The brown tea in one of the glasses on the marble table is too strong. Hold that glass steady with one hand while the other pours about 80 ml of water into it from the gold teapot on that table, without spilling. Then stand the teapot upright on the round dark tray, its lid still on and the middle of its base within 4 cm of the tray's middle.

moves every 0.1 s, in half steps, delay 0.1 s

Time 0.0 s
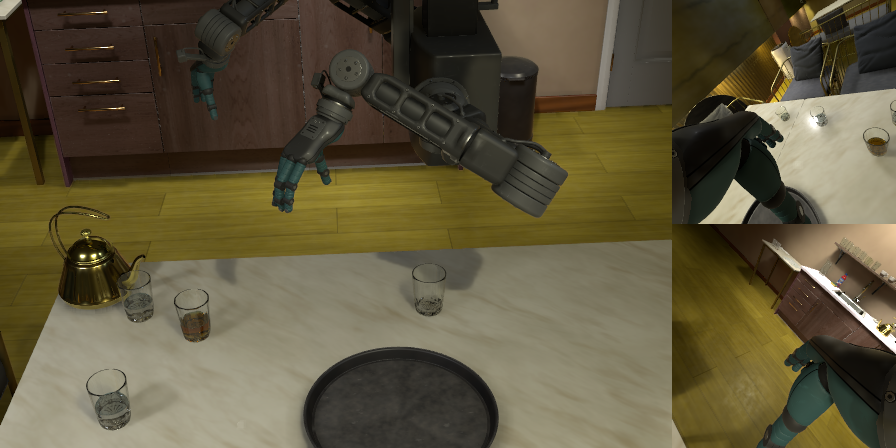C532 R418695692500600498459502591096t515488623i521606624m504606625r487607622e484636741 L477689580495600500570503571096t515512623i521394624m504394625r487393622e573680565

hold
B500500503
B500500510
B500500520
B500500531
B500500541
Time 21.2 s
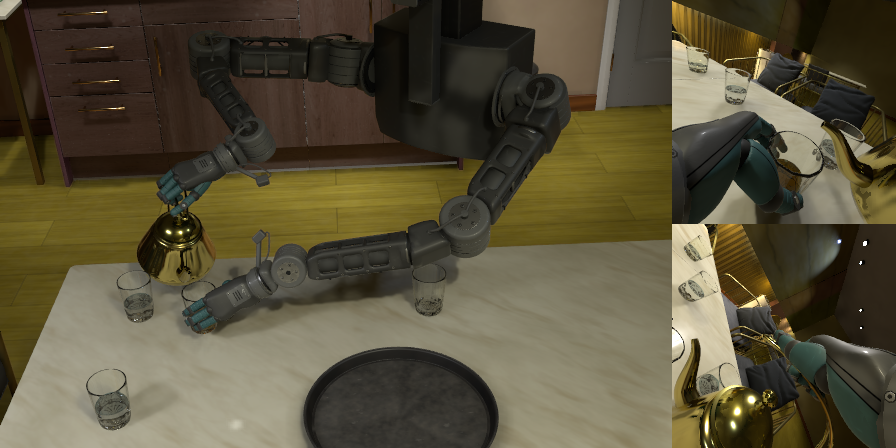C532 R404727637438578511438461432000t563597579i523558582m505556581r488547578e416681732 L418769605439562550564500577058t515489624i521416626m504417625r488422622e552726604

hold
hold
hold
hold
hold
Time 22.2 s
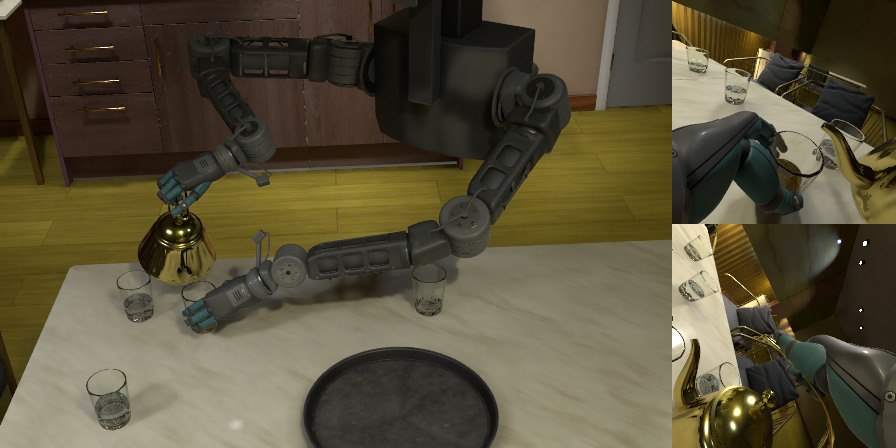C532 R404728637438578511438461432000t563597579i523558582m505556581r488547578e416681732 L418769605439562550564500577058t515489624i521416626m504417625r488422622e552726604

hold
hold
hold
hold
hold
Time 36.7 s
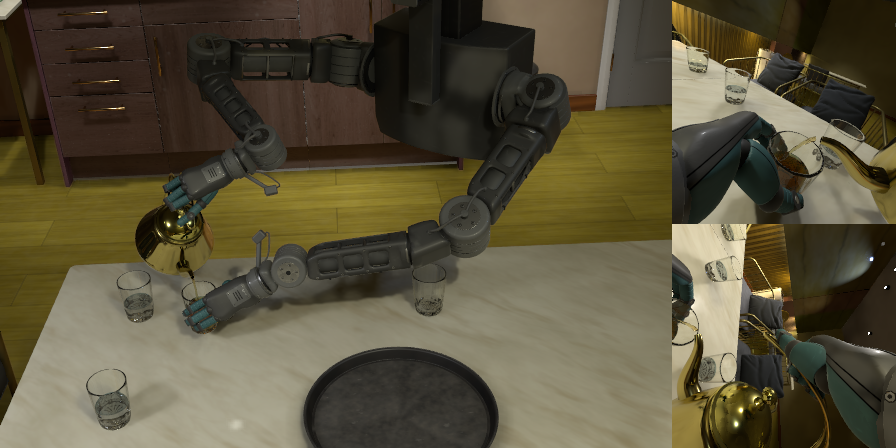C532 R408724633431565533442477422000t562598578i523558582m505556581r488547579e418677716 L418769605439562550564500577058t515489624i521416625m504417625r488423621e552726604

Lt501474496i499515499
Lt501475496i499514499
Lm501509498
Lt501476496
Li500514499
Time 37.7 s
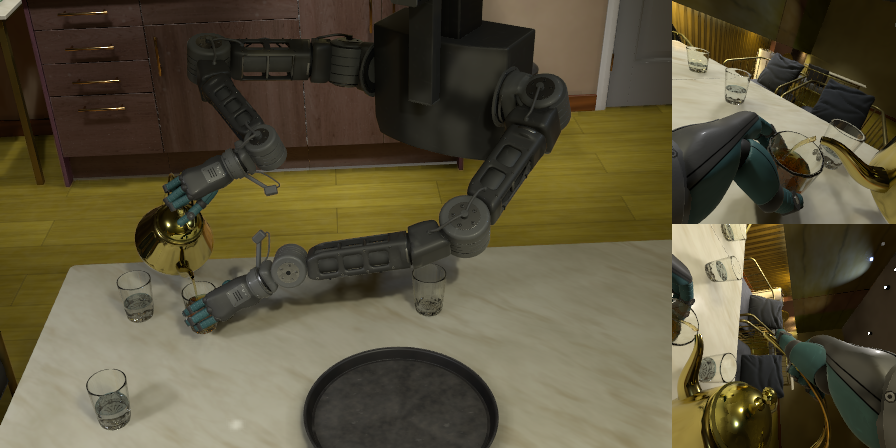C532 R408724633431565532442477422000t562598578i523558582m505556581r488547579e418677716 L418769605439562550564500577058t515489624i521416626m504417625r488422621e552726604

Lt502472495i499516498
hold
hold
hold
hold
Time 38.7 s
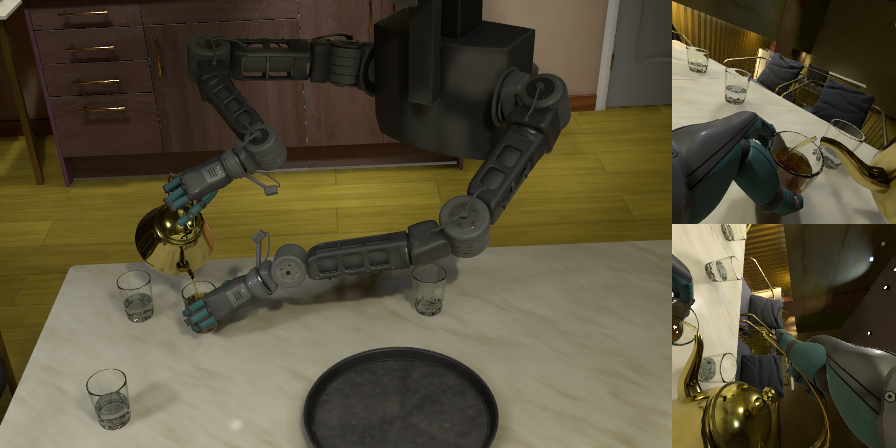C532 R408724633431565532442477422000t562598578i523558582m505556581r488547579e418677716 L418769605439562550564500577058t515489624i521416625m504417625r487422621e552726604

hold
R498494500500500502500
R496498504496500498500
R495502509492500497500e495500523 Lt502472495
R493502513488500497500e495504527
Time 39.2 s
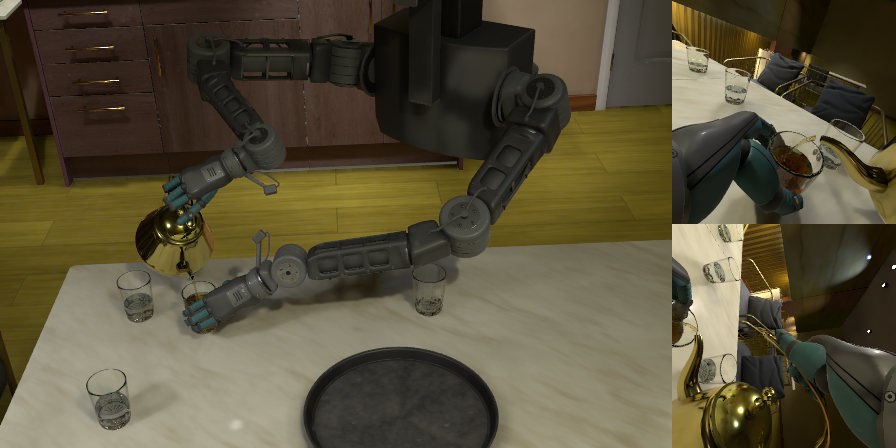C532 R407725633432567530441475423000t562598578i523558582m505556581r488547579e417678718 L418769605439562550564500577058t515489624i521416626m504417625r487422621e552726604

R494500515485500496500e494506535
R492500515485500494500e496508535
R493496513485500496500e496506535
R495496513488500497500e498502530
R497494508492500497500e499500522
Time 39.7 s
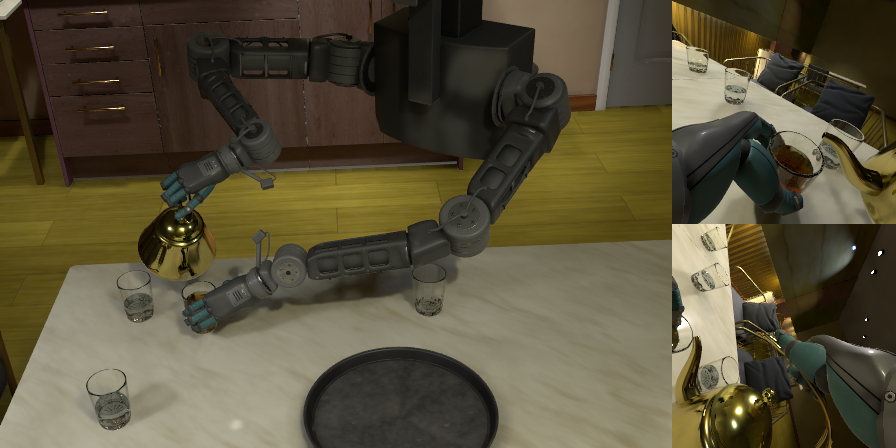C532 R406726637435574519440467427000t563597579i523558582m505556581r488547579e416680726 L418769605439562550564500577058t515489624i521416626m504417625r487422621e552726604

R496494504496502498500e498500514
R496494502498502498500e499500508
R498494500500500500500e499500506
Re500496500
hold
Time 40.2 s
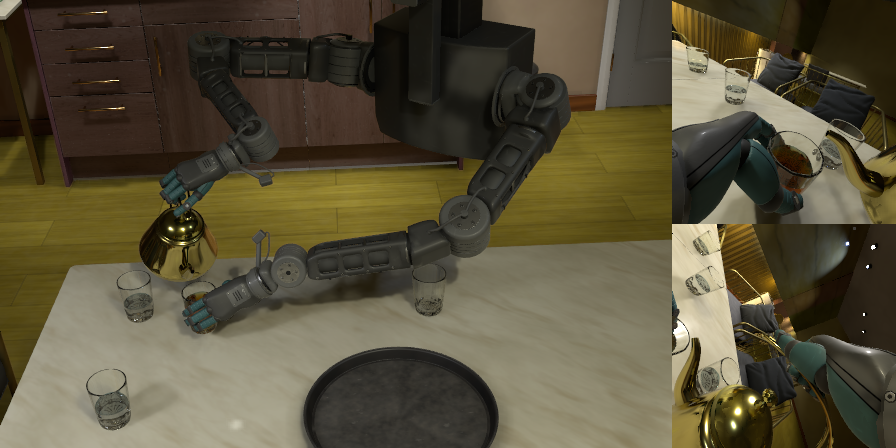C532 R406727638437576516439465429000t563597579i523558582m505556581r488547579e416681730 L418769605439562550564500577058t515489624i521416626m504417625r487422621e552726604

hold
hold
R500492498500500500500
hold
hold
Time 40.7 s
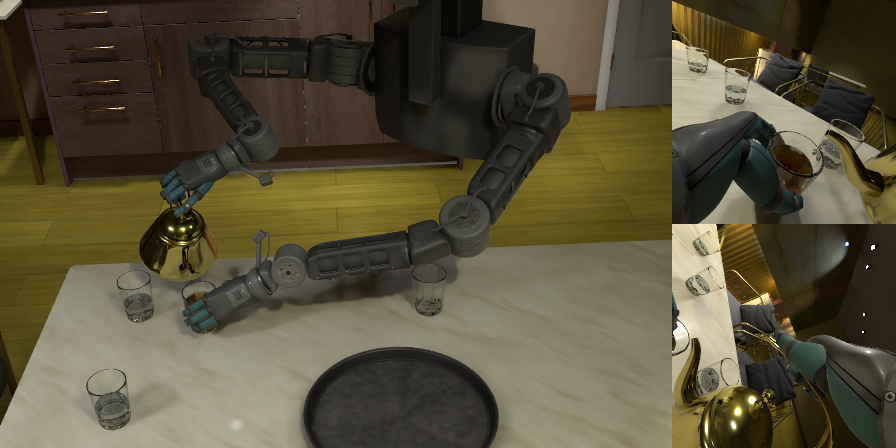C532 R406727638437576516439464429000t563597579i523558582m505556581r488547579e416680730 L418769605439562550564500577058t515489624i521416626m504417625r487422621e552726604

hold
hold
hold
hold
hold
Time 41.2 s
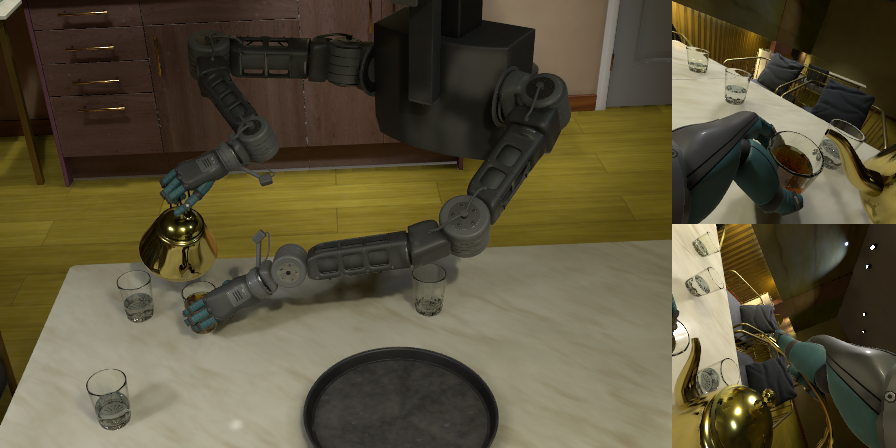C532 R406727638437576516439464429000t563597579i523558582m505556581r488547579e416681731 L418769605439562550564500577058t515489624i521416626m504417625r487422621e552726604

hold
hold
hold
hold
hold
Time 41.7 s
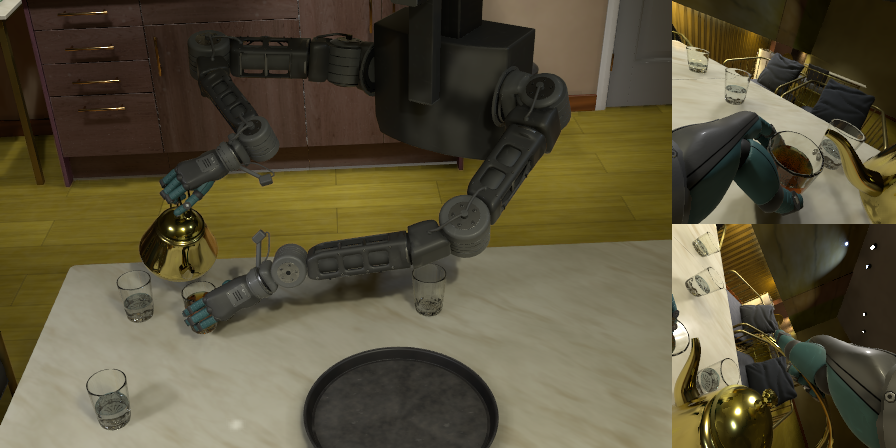C532 R406727638437576516439464429000t563597579i523558582m505556581r488547579e416681731 L418769605439562550564500577058t515489624i521416626m504417625r487422621e552726604

hold
hold
hold
hold
hold
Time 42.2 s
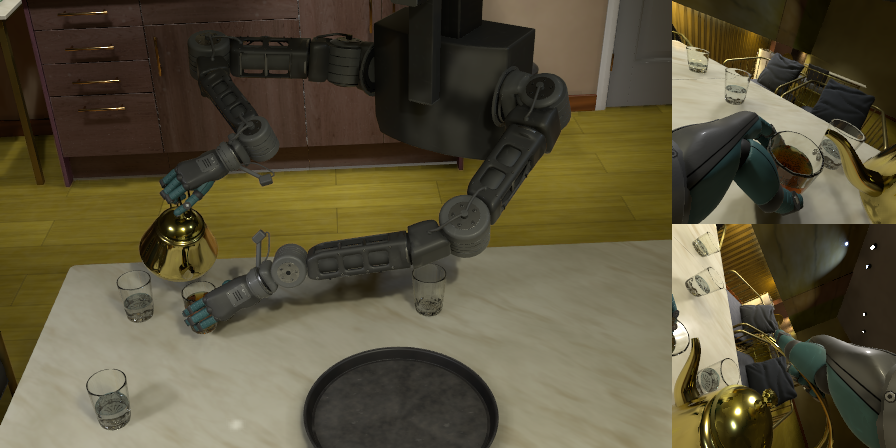C532 R406727638437576516439464429000t563597579i523558582m505556581r488547579e416680731 L418769605439562550564500577058t515489624i521416626m504417625r487422621e552726604

hold
hold
hold
hold
hold
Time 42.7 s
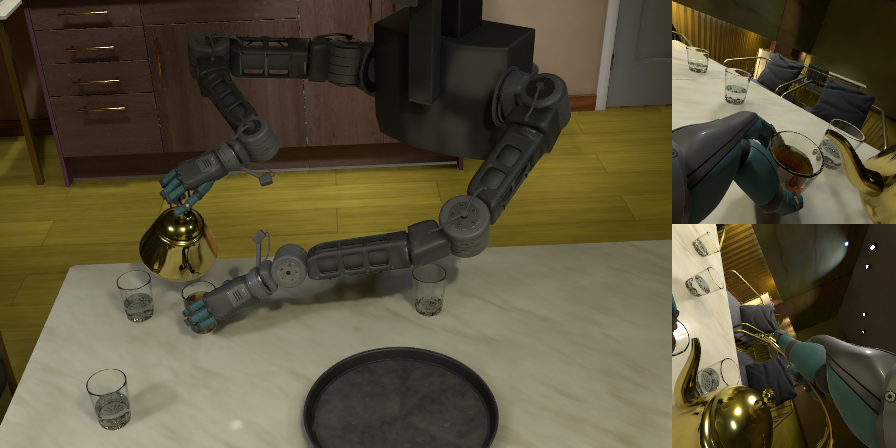C532 R406727638437576516439464429000t563597579i523558582m505556581r488547579e416680731 L418769605439562550564500577058t515489624i521416626m504417625r487422621e552726604

hold
hold
hold
hold
hold
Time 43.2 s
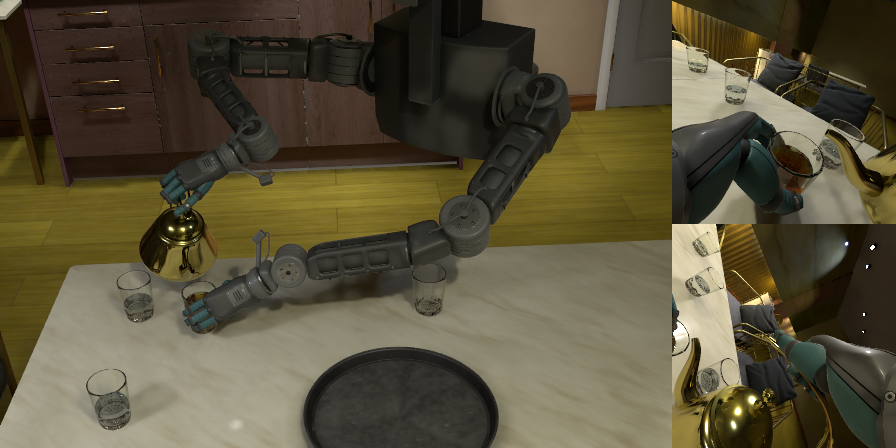C532 R406727638437576516439464429000t563597579i523558582m505556581r488547579e416680731 L418769605439562550564500577058t515489624i521416626m504417625r487422621e552726604

hold
hold
hold
hold
hold
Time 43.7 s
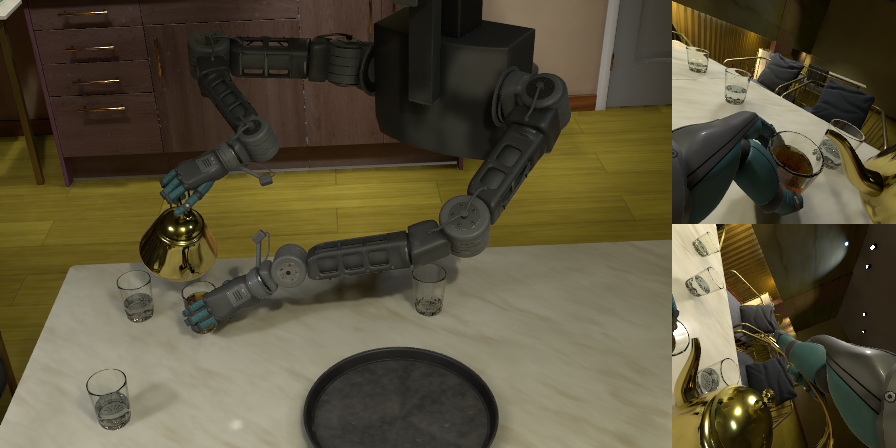C532 R406727638437576516439464429000t563597579i523558582m505556581r488547579e416680731 L418769605439562550564500577058t515489624i521416626m504417625r487422621e552726604

hold
hold
hold
hold
hold
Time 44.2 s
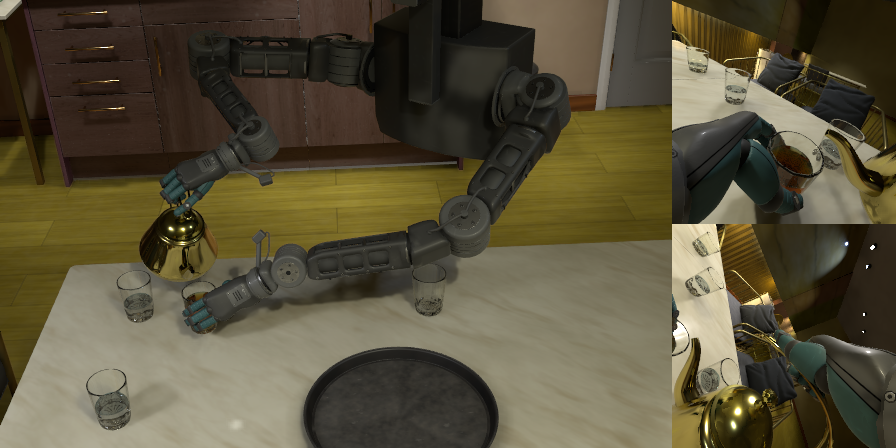C532 R406727638437576516439464429000t563597579i523558582m505556581r488547579e416680731 L418769605439562550564500577058t515489624i521416626m504417625r487422621e552726604

hold
hold
hold
hold
hold
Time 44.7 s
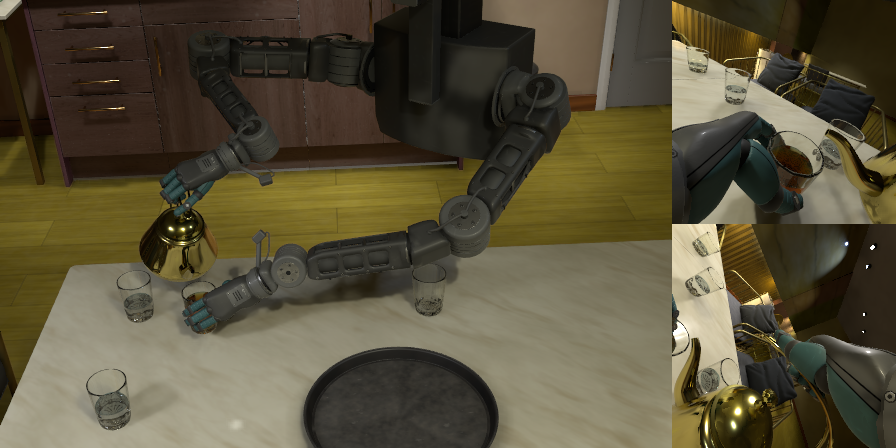C532 R406727638437576516439464429000t563597579i523558582m505556581r488547579e416680731 L418769605439562550564500577058t515489624i521416626m504417625r487422621e552726604

hold
hold
hold
Li500516499m500510499
hold
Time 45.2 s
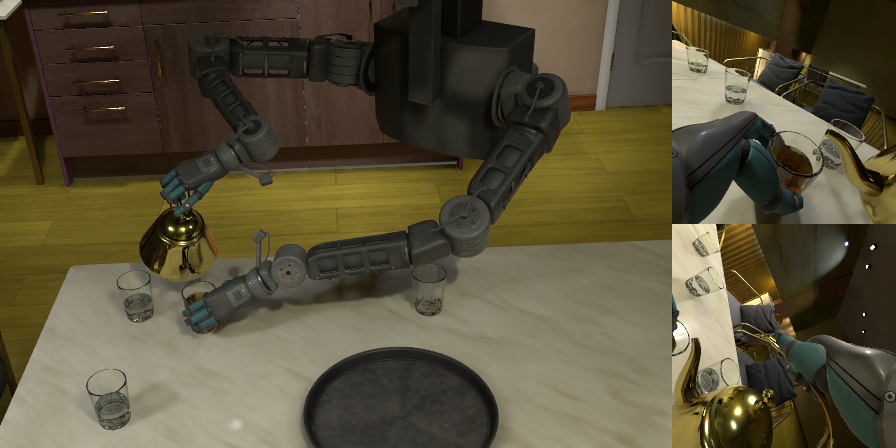C532 R406727638437576516439464429000t563597579i523558582m505556581r488547579e416680731 L418769605439562550564500577058t515489624i521416626m504417625r487422621e552726604

hold
hold
hold
hold
hold
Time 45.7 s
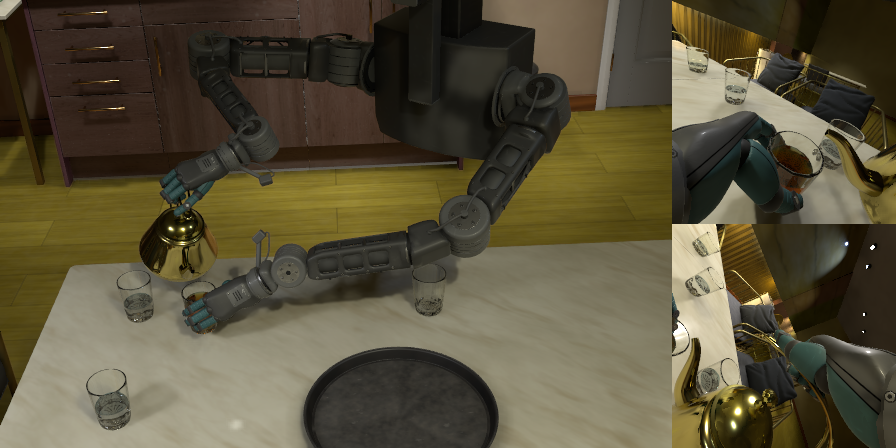C532 R406727638437576516439464429000t563597579i523558582m505556581r488547579e416680731 L418769605439562550564500577058t515489624i521416626m504417625r487422621e552726604

hold
hold
hold
hold
hold
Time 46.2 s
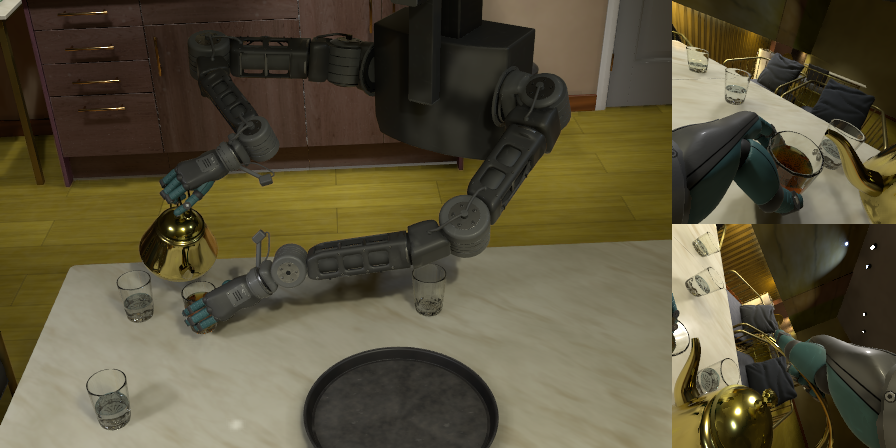C532 R406727638437576516439464429000t563597579i523558582m505556581r488547579e416680731 L418769605439562550564500577058t515489624i521416626m504417625r487422621e552726604

hold
hold
hold
hold
hold
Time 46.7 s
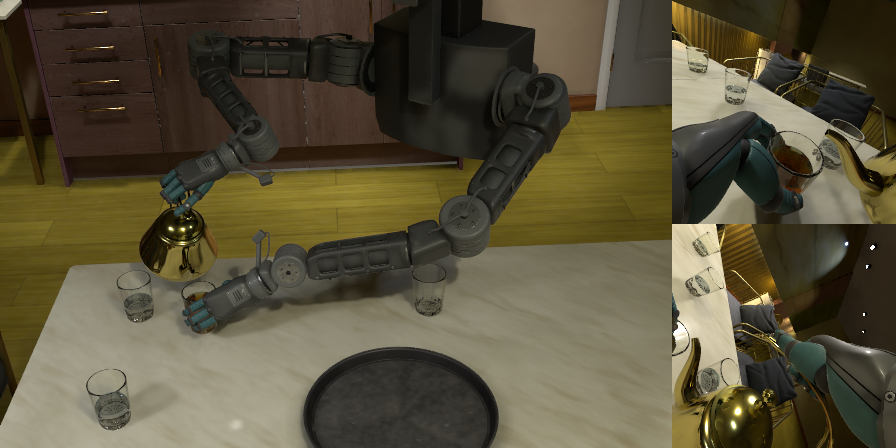C532 R406727638437576516439464429000t563597579i523558582m505556581r488547579e416680731 L418769605439562550564500577058t515489624i521416626m504417625r487422621e552726604

hold
hold
hold
hold
hold
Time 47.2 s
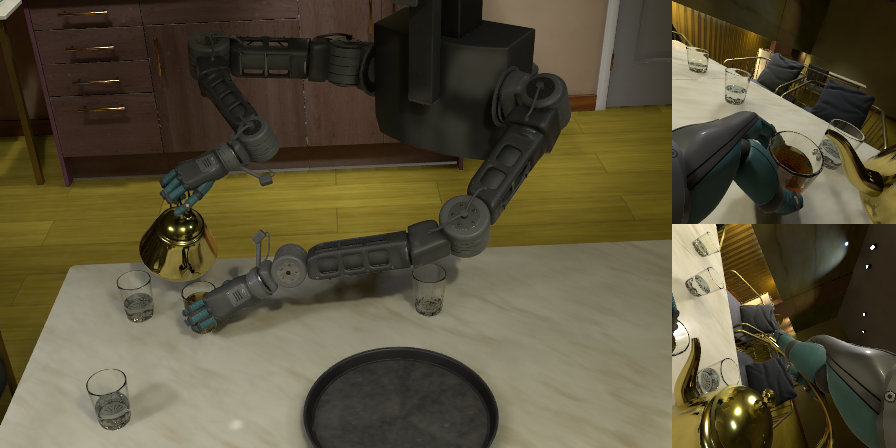C532 R406727638437576516439464429000t563597579i523558582m505556581r488547579e416680731 L418769605439562550564500577058t515489624i521416626m504417625r487422621e552726604

hold
hold
hold
R498494502500500500500 Lt501483498i499510499m500506499
R495496509496502500500 Lt500497500i500502500m500501500r500501500
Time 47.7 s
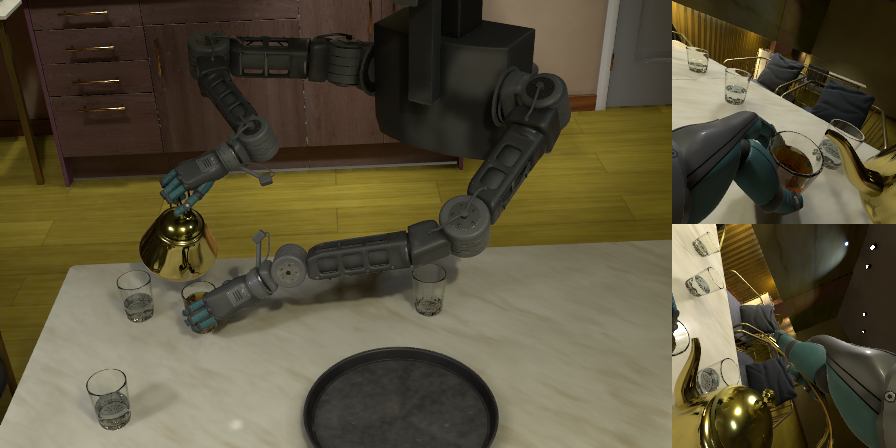C532 R406727638437576516439464429000t563597579i523558582m505556581r488547579e416680731 L418769605439562550564500577058t515489624i521416626m504417625r487422621e552726604

R492496515494502499500 Lt500502500i500498500m500498500r500498500
R490496521492502497500 Lt500503500i500496500m500496500r500496500
R491496525487502495500 Lt500508500i500492500m500492500r500488500
R489498527485502496500 Lt500521499i500484500m500481500r500481500
R489498527485502496500 Li500486499m500481500r500479500
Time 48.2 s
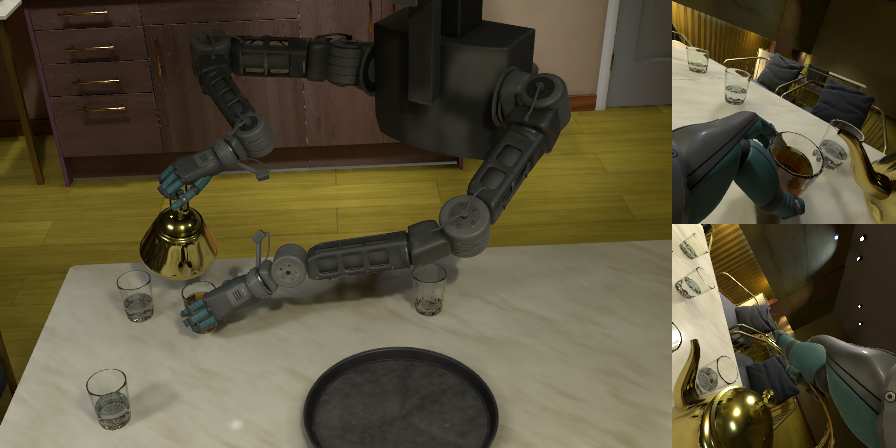C532 R404728643440580509436460434000t563596579i523558582m505556581r488547578e416682738 L418769605439562550564500577072t515496624i521408626m504410625r487414622e552726604

R487496528487502495500 L500498498i500492499
R487496528487502495500 L502488496i500496499r500493500
R489498525485502496500 L505476491r500495500
R489498525485504496500 L511464489r500497500
R489496525485502496500t499500500 L516456486
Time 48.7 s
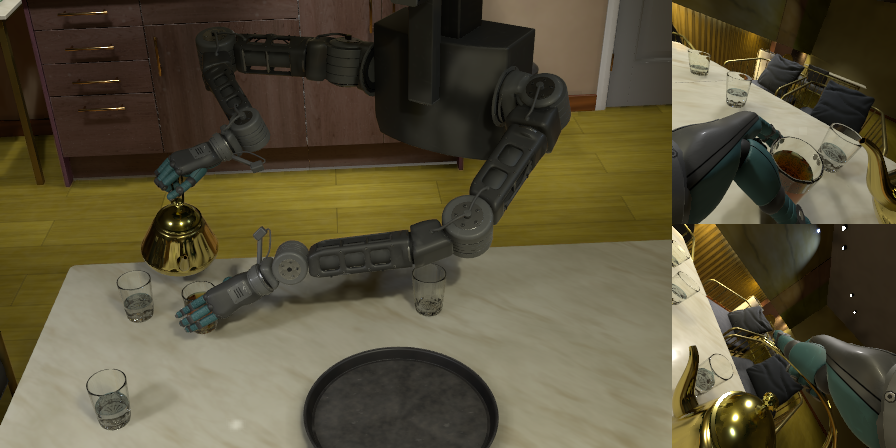C532 R401729650444583499433454442000t564596580i523558582m505556582r488547578e418685750 L419766603439562550564500577096t515513622i521395624m504394625r487394622e553726603

R495488523485500496500 L520450482
R500480516487500493500 L521446477
R508468501489498495500 L530438468
R515458488492494497500 L539428455498500498500
R522452479496492496500 L546424442496500496500t500499501
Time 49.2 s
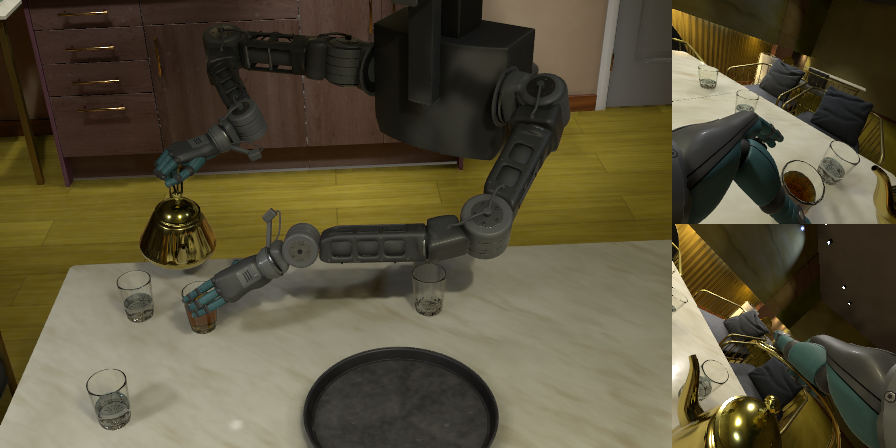C532 R402725653448585489431450447000t563596580i523557582m505555582r488547577e421687760 L426752597439562550564500577096t515513622i521394624m504394625r487393622e561721595

R523452477498492496500 L545426434495500493500
R523454475498492498500 L542430431493500491500
R521454475498492498500 L542430429493500491500
R521454477498492498500e496484484 L544432428493500491500
R523454475498492498500e496478480 L544432428493500489500
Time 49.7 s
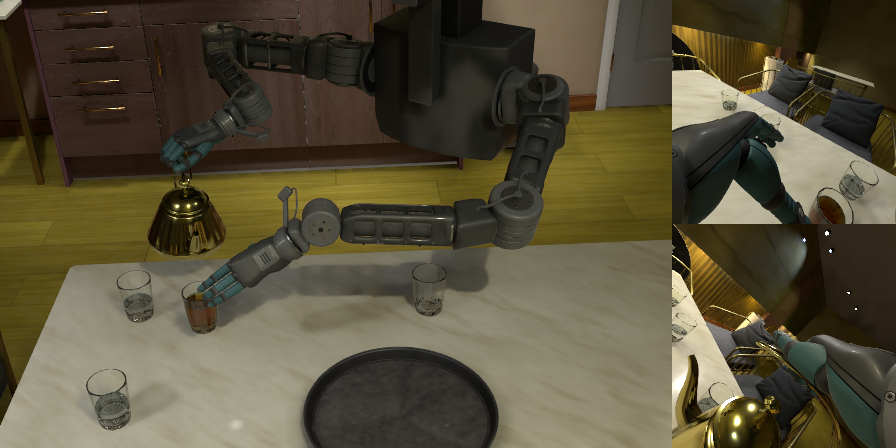C532 R408715647451585482434450444000t563596580i523557582m505555582r488548577e420684757 L439733580444569546563500577096t515512623i521394624m504394625r487393622e571709585

R523454475498492498500 L542430429491500489500
R521454475498492498500 L542430427491500489500
R521454477498492498500 L543436424493498489500
R523454477498492498500 L545440424493498489500
R523454477498492498500t500501500 L547448420491500489500
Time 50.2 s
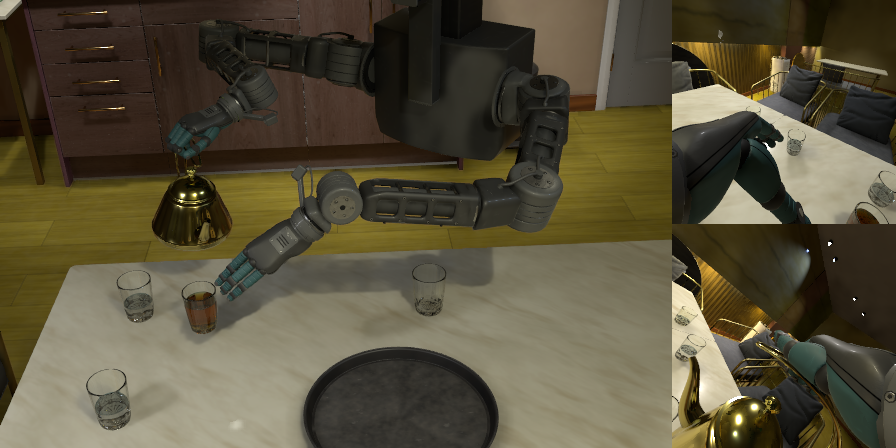C532 R414705640454586477438450440000t563596580i523557582m505555582r488548577e419680753 L451716560451577540563499578096t515512623i521394624m504394625r487393622e577697581

R521454477498492498500 L549454418491500489500
R521454475498492498500 L550460416491498489500
R521454475498492498500 L552462415488498487500
R523454475498492498500t500499500 L552466413490500487500
R523454477498492498500t501499500 L550466416490500487500
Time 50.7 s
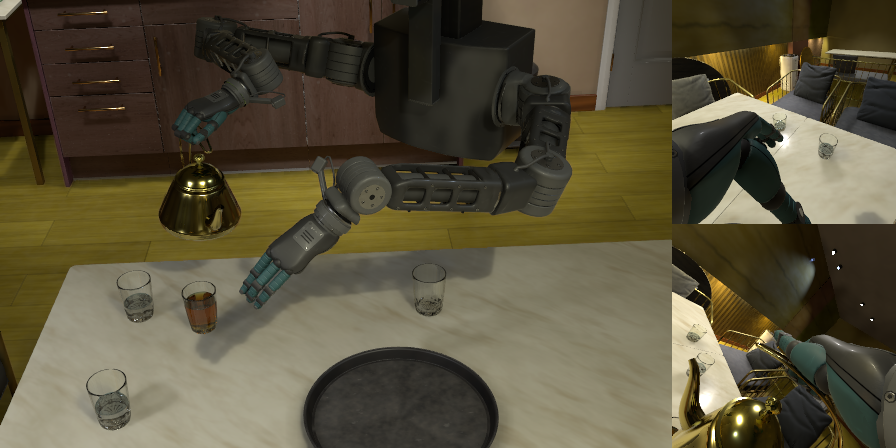C532 R420694634457586472441450437000t563597580i523557582m505555582r488548577e418676747 L465705538459585533563500578096t515512623i521394624m504394625r487393622e579688580

R523456475498492498500t500500499e499476478 L547468424491498489500
R525460473498492498500e501474474 L541472435491498491500
R529464470498490498500t499500500e501478474 L528480450493500493500
R529466470498490498500e501482472 L516486468
R528468468500490498500i500500499e499482474 L506492485
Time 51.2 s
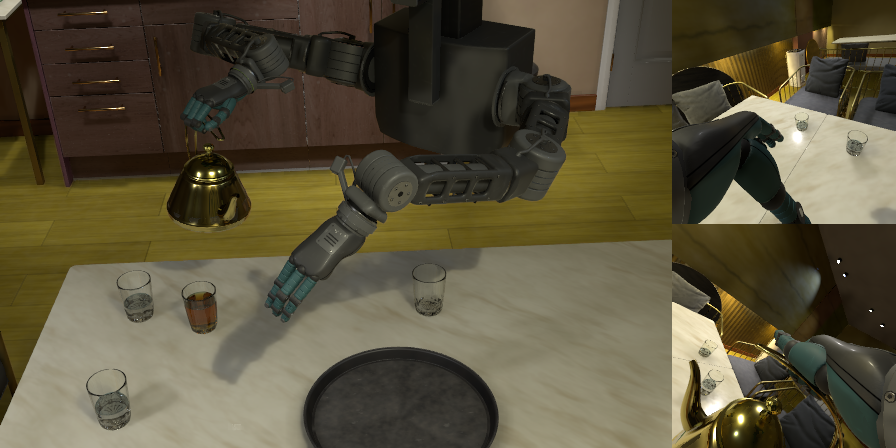C532 R427686627461586467446450433000t563596579i523557582m505555582r488548577e418671741 L476699521466590527563500578096t515512623i521394624m504394625r487393622e576681581

R532474466500488500500e500482470 L502498496
R534480464500488500500e500484470
R534482464500488500500e502484468
R534486464500488498500e500490470
R534490464500486498500e502492470
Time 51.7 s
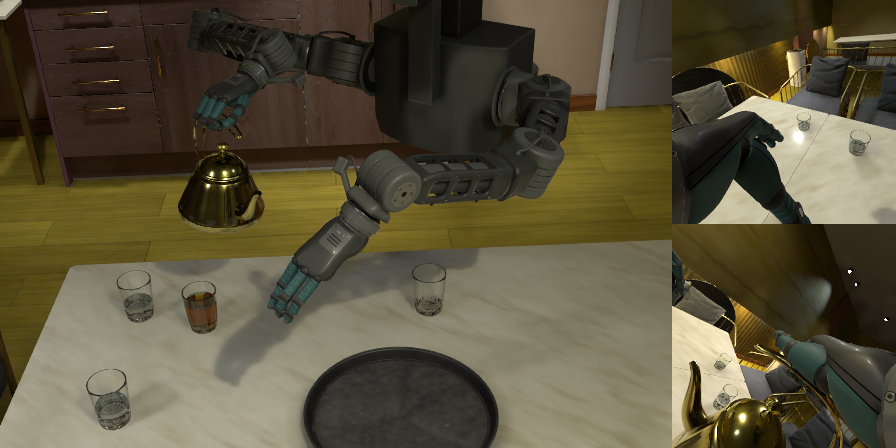C532 R436681617465586463453450428000t563596580i522557582m505555582r488548577e419667732 L477698520467590527562500578096t515512623i521394624m504394625r487393622e575680581

R534494464500486500500e504490469
R534492464500488500500e504490467
R534492464500488500500e504490467
R534492462500486500500e506492465 L498498498
R534494462500486500500e506492467
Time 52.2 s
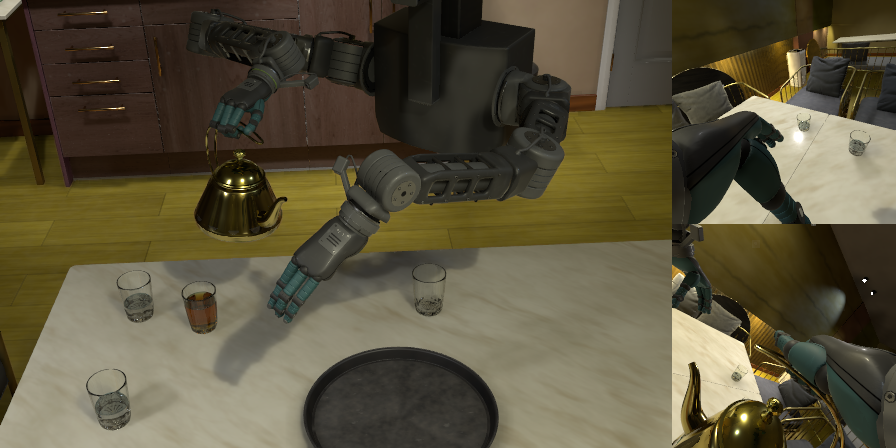C532 R445681608470587459461450422000t563596580i522557582m505555582r488548577e419665723 L477698520467590527562500578096t515512623i521394624m504394625r487393622e575680581

R534494464500488500500e508490467
R534494464500488500500e508492467
R534492464500486500500e508494467
R534492464500486500500e508494469
R534494464500488500500e510494467
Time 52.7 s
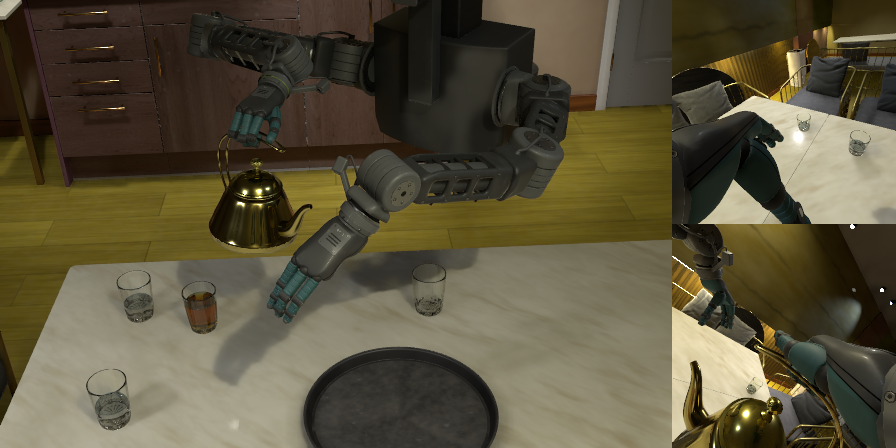C532 R455681598476587457471451418000t563596580i522557582m505555582r488548577e421663714 L477698520467590527562500578096t515512623i521394624m504394625r487393622e575680581

R534494464500488500500e512496464
R534492462500488500500e510498467
R534492462500486500500e512494468
R534494462500486500500e512496468
R534494464500488500500e512498468
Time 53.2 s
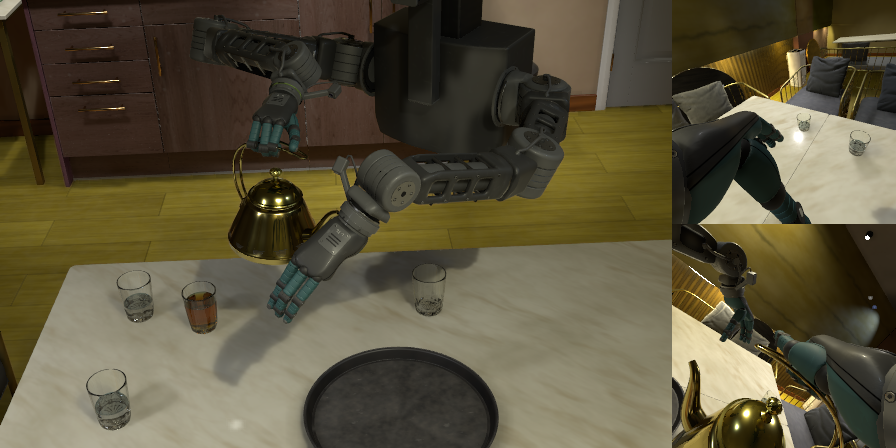C532 R464681588481587454481451415000t563596580i522557582m505555582r488548577e424663705 L477698520467590527562500578096t515512623i521394624m504394625r487393622e575680581

R534494464500488500500e514496468
R534492464500488500500e516494468
R532492464500488500500e516496468
R534494464500486500500e516498468
R534494462500486500500e518498468
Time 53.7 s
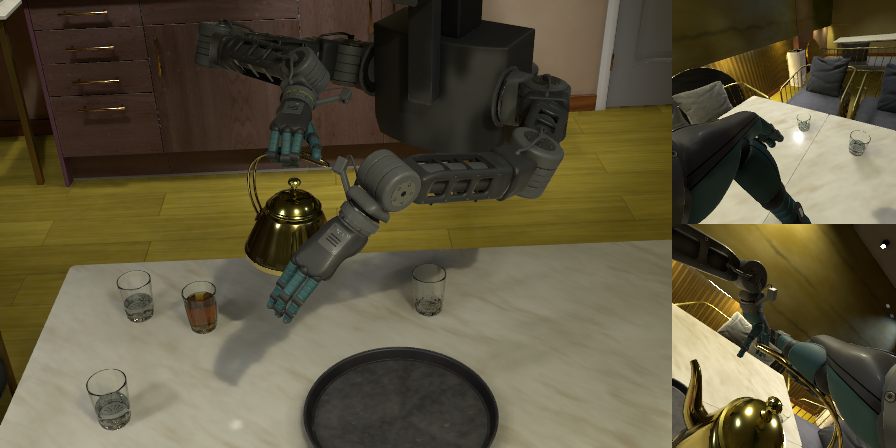C532 R473681578486587453490452413000t563596580i522557582m505555582r488548577e428662696 L477698520467590527562500578096t515512623i521394624m504394625r487393622e575680581

R534494462500488500500e520500465
R532496464500488500500e520500467
R534498464500486500500e521498469
R532502464500486500500e521502469
R532506464500488500500e520506467
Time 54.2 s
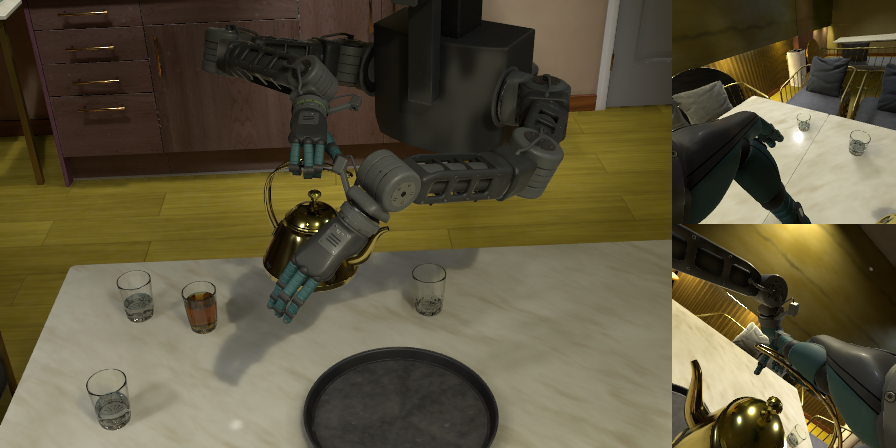C532 R482682568492588452501452412000t563596580i522557582m505555582r488548577e433663687 L477698520467590527562500578096t515512623i521394624m504394625r487393622e575680581

R530510466500490500500e521506469
R530514466500488500500e519510472
R528518468500488500500e519512472
R528522468500490500500e519514472
R527526471500490500500e519514474
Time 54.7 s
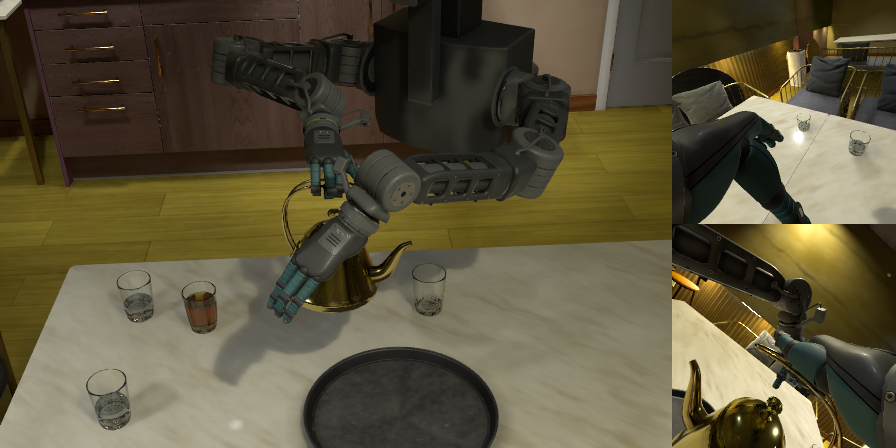C532 R491687559498588452510453413000t563596580i522557582m505555582r488548577e438665679 L477698520467590527562500578096t515512623i521394624m504394625r487393622e575680581

R525528471500490500500e517516476
R523528473500490500500e517518476
R523528473500492500500e518516478
R525530473500492500500e520516478
R523530475500490500500e520516478
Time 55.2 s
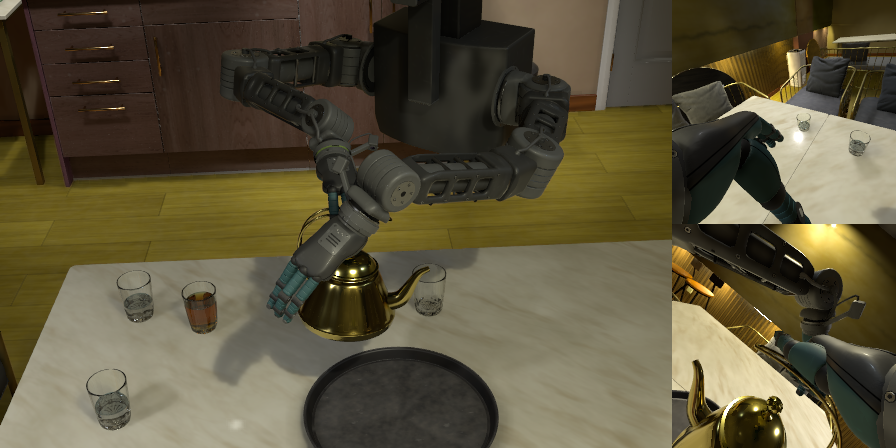C532 R497697551502588453517453413000t563596580i522557582m505555582r488548577e443670672 L477698520467590527562500578096t515512623i521394624m504394625r487393622e575680581

R523530475500490500500e520516480
R523530473500492500500e522516479
R521526475500492500500e522514479
R514514484e513510488
R503502494498498500500e504504496
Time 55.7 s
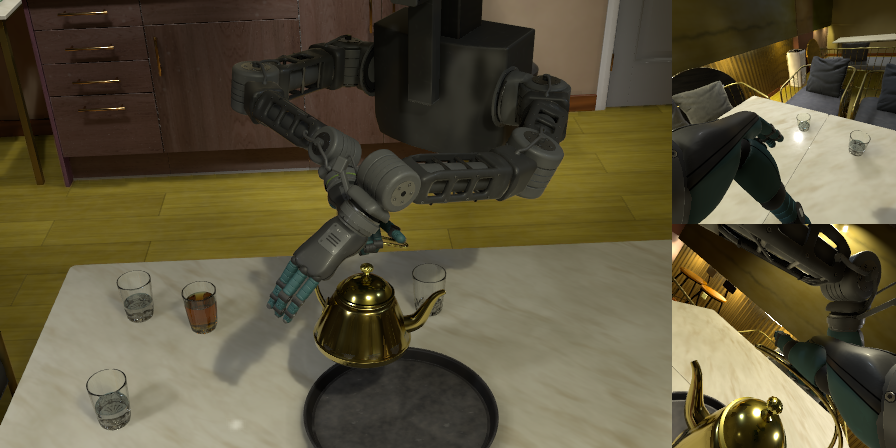C532 R504706545506588453524453415000t563596580i522557582m505555582r488548577e449675666 L477698520467590527562500578096t515512623i521394624m504394625r487393622e575680581

Re500500498
hold
R498492500500500502500
hold
hold
